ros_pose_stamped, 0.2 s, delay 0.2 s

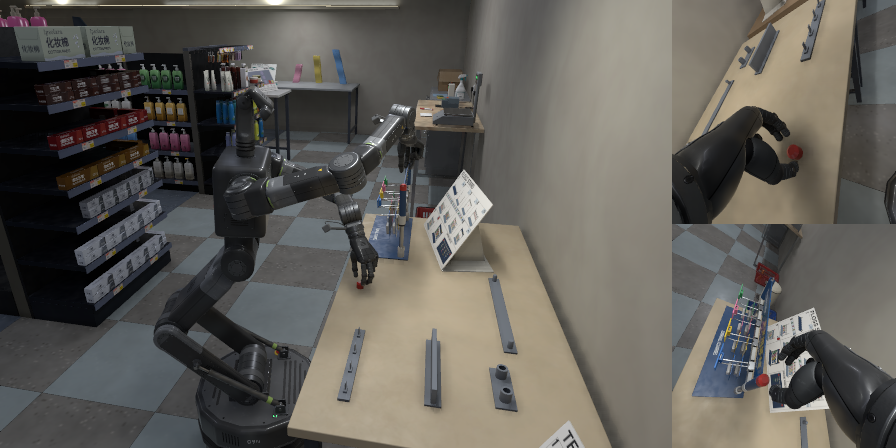R 569 24 364, -3 0 -100, 58 82 -2, 42, tips 15 18 124, 23 75 126, 6 75 126, -10 41 66, -21 39 60. L 394 -189 39, 0 0 -100, -43 90 0, 42, tips 15 -18 125, 23 -75 125, 6 -76 126, -10 -40 66, -22 -39 59. Base. Camera 219 -1536 827, 6 91 -40, 100 -6 1
right_pose: {position: {x: 0.5687, y: 0.0239, z: 0.3645}, orientation: {x: -0.302, y: -0.953, z: 0.004, w: 0.013}}
right_gripper: {position: 0.0420}
right_thumb: {thumb_x: 0.0151, thumb_y: 0.0181, thumb_z: 0.1243}
right_index: {index_x: 0.0233, index_y: 0.0753, index_z: 0.1256}
right_middle: {middle_x: 0.0061, middle_y: 0.0751, middle_z: 0.1256}
right_ring: {ring_x: -0.0096, ring_y: 0.0407, ring_z: 0.0661}
right_little: {little_x: -0.0210, little_y: 0.0387, little_z: 0.0598}
left_pose: {position: {x: 0.3945, y: -0.1893, z: 0.0390}, orientation: {x: 0.218, y: -0.976, z: -0.001, w: 0.001}}
left_gripper: {position: 0.0419}
left_thumb: {thumb_x: 0.0150, thumb_y: -0.0182, thumb_z: 0.1245}
left_index: {index_x: 0.0234, index_y: -0.0748, index_z: 0.1251}
left_middle: {middle_x: 0.0063, middle_y: -0.0755, middle_z: 0.1256}
left_ring: {ring_x: -0.0100, ring_y: -0.0404, ring_z: 0.0662}
left_little: {little_x: -0.0217, little_y: -0.0386, little_z: 0.0593}
base: {forward: 0.0000, left: 0.0000, turn_left: 0.000}

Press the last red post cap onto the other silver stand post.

right_pose: {position: {x: 0.5688, y: 0.0239, z: 0.3645}, orientation: {x: -0.302, y: -0.953, z: 0.005, w: 0.013}}
right_thumb: {thumb_x: 0.0151, thumb_y: 0.0180, thumb_z: 0.1243}
right_little: {little_x: -0.0208, little_y: 0.0386, little_z: 0.0599}
left_pose: {position: {x: 0.3942, y: -0.1896, z: 0.0185}, orientation: {x: 0.218, y: -0.976, z: 0.000, w: 0.000}}
left_thumb: {thumb_x: 0.0150, thumb_y: -0.0181, thumb_z: 0.1245}
left_ring: {ring_x: -0.0101, ring_y: -0.0401, ring_z: 0.0658}
left_little: {little_x: -0.0213, little_y: -0.0387, little_z: 0.0586}
base: {forward: 0.0000, left: 0.0001, turn_left: 0.000}
